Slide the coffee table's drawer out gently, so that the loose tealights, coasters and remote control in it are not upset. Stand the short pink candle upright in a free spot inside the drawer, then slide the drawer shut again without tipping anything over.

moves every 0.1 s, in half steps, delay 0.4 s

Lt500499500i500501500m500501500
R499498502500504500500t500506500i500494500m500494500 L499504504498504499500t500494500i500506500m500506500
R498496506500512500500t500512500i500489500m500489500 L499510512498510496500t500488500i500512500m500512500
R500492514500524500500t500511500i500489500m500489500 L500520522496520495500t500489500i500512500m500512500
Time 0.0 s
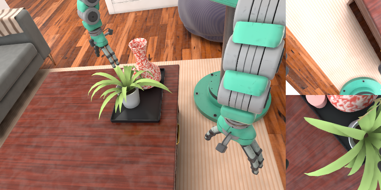C545 R421657471500600500572500430126t500425646i512574647m488574647e460545498 L535651330500600500428500570126t500575645i512426647m488426647e560544374

R501490520500538500500t500509499i500490499m500490499 L498532532496530492500t500490500i500511500m500511500
R500488526500554500500t500507500i500489500m500489500 L499542545495542489500t500493500i500511500m500511500
R501486532500564500500t500506500i500489500m500489500 L499548552492552487500t500495500i500511500m500511500
R500490536500568500500t500506500i500495500m500495500 L499550557492558487500t500495500i500511500m500511500
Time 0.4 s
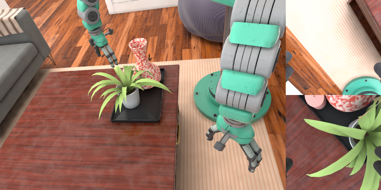C545 R421656472500600500568500426114t500434646i512565647m488565647e460545499 L535652331502600499432502573114t500566646i512435647m488435647e559544375

R501496534500568500500t500506500i500496500m500496500 L501554560493560488500t500494500i500511500m500511500
R501504534500568500500t500501500i500499500m500499500 L501554560496560488500t500492500i500511500m500511500
R501510534500570500500t500503501i500493500m500493500 L499554557495560489500t500491500i500512500m500512500
R504518534501570498500t500499500i500498500m500498500 L500554558497562491500t500491500i500512500m500512500
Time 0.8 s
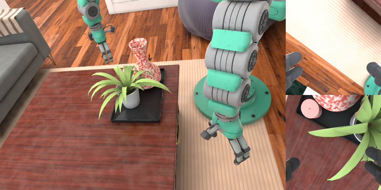C545 R421653477500600500534500406093t500443646i512552647m488552647e459541503 L535661341508599492459510591091t500557646i512448647m488448647e554545381

R504520534501570498500t500501500 L502554559498562492500t500491500i500512500m500512500
R502522533500570500500t500511499i500493500m500493500 L502556559498562492500t500491500i500512500m500512500
R501522532499568502500t500503500i500501500m500501500 L499556557499562494500t500491500i500513500m500513500
R501522532500568500500t500504500i500499500m500499500 L500556558501560496500t500489500i500511500m500511500
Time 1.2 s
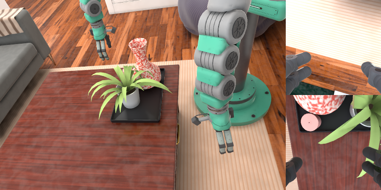C545 R421655485500600500485500401085t500446646i512548647m488548647e458539509 L535673353511598484502516599069t500548646i512462647m488462647e546550391

R504522534500570500500t500497500i500504500m500504500 L501554556502560497500t500488500i500506500m500506500
R504524534500570500500 L500554555504560498500t500487499i500504499m500504499
R503522531500568500500 L501554556504558501500t500487500
R501522532500568500500 L501554553505556503500t500494498i500506498m500506498
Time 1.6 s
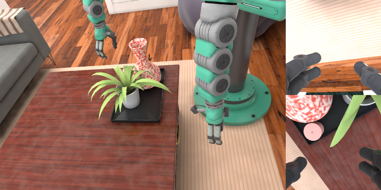C545 R422659491500600500439500421077t500452646i512546647m488546647e456541514 L535684365508597479546515587044t500537646i512476647m488476647e541557399

R502522533500570500500 L497554551506556506500t500498500i500501500m500501500
R503524531500570500500 L495554552507554507500t500497499i500501500m500501500
R507524526500568500500 L492552552508550510500t500490498i500504499m500504499
R510524518500568500500 L484548547507546514500t500498501i500499501m500499501
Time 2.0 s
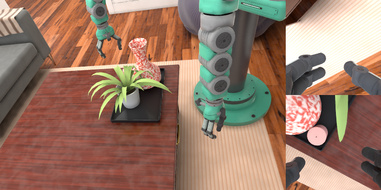C545 R423664498500600500409500459082t500450646i512549647m488549647e454543518 L535696376500598479578513561023t500522646i512481646m488481646e539565405

R511526512500570500500 L477546542505544518500t500498500i500501500m500501500
R514526504500570500500 L474544540506542521500t500504501i500497501m500497501
R516528498500570500500 L472544539506538523500
R516528494499570502500 L472546539507536526500
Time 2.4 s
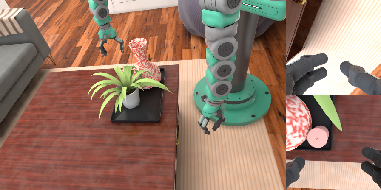C545 R424669504500600500400500508082t500450646i512549647m488549647e452545521 L533707387488598486595516528014t500516644i512485646m488485646e540574406

R517530492499568502500 L472546539507534529500
R519530493500568500500 L473544537508528532500
R521530494500570500500 L476546539507524533500
R519528493500570500500 L475546534506518538500
